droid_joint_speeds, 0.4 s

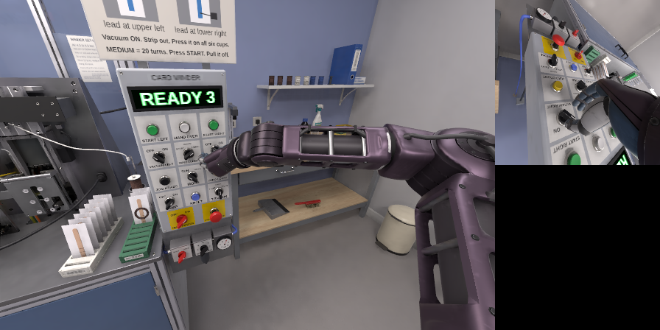R joints 130 50 -112 115 67 -39 -71, 573 -108 316, 100 0 0, 0 71 -71, 26, tips 12 20 105, 18 58 105, 3 58 105, -10 59 102, -23 61 92. Torso joints 623. Base. Head -20 26. Camera 137 -34 496, 85 -31 -44, -34 -94 0

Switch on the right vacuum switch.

[-0.06, -0.08, -0.01, -0.19, 0.07, 0.08, -0.13, 0.67, 0.000, 0.000, 0.000, 0.000, 0.000, 0.000, 0.000, 0.000, 0.000, 0.000, 0.000, 0.000, 0.000, 0.000, 0.000, 0.000, 0.000, 0.000, 0.000, 0.00, 0.00]
